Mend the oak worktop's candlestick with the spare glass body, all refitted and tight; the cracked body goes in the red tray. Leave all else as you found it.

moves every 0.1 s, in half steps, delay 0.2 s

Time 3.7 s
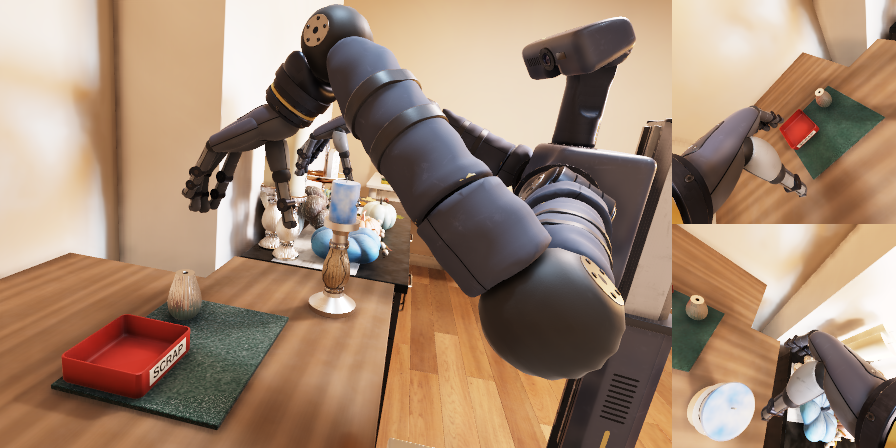C515 R498534466500600500408500539096t515488623i521606624m504606625r487607622l472604602e558498528 L477534375500600500592500461096t515512623i521394624m504394625r487393622l472396602e544533319

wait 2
Li501500500r500511501l500502501
Li502500500m501500500r500542494l502524507
Li502500500m502500500r502563467l506554496
Lr503551448l507561468
Ll505539455
Ll501511465
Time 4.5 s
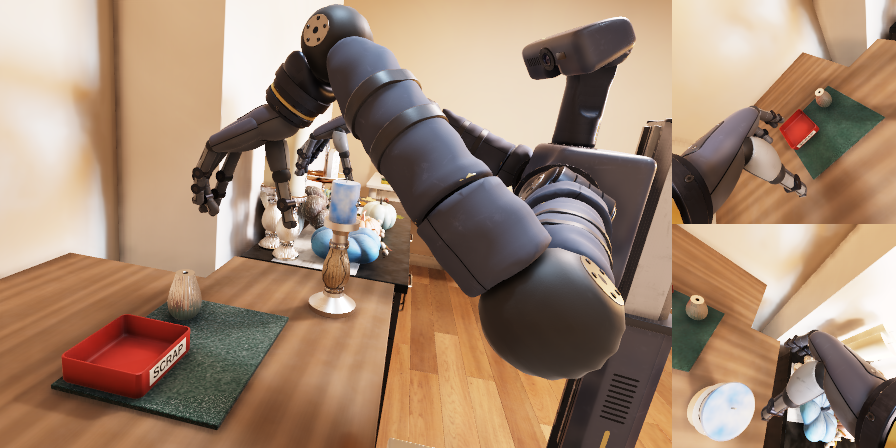C515 R498534466500600500408500539096t515488623i521606624m504606625r487607622l472604602e558498528 L477534375500600500592500461096t515512623i523395624m505394625r488437614l474423609e544533319

Ll500499484
Lr500500495l500499494
Rm500498500 Ll501500497
Ri498500500m500481499r500489501l500498501
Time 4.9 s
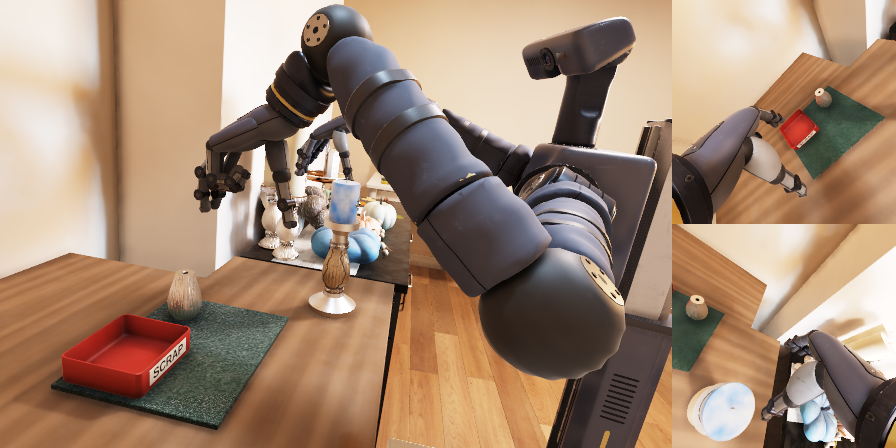C515 R498534466500600500408500539096t515488623i521606624m504606625r487607622l472604602e558498528 L477534375500600500592500461096t515512623i523394624m506394625r490460571l478461563e544533319

Ri496500500m500456485r500458494l502476507
Ri495500500m502445462r502437467l506446496
Rm502459456r503449447l507439468
Ri498500500m502482469r502476456l505461455
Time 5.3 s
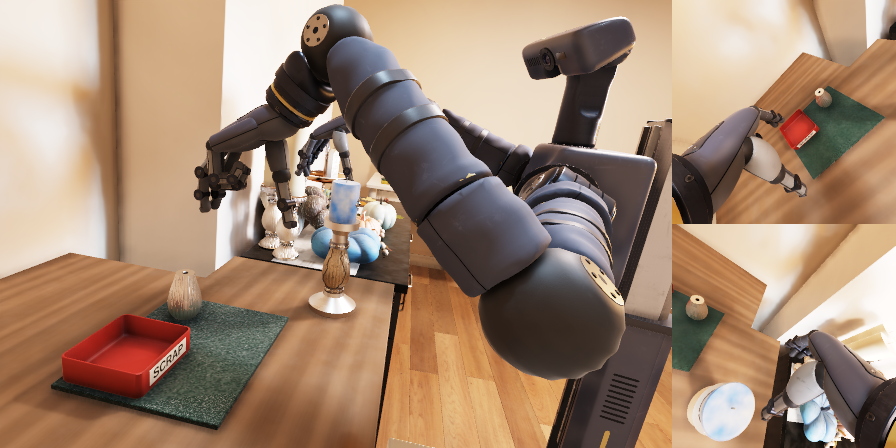C515 R498534466500600500408500539092t515488623i519606624m504584623r487590622l472598605e558498528 L477534375500600500592500461096t515512623i523394624m506394625r490460567l479461560e544533319

Rr501496479l501489465
Rm500499494l500501483
Rt500501500i500499500m500500495r500501495 Lt500499500i501501500m500501500
R516504505494502496500t500504501i500496501l501500497 L501494508506500496500
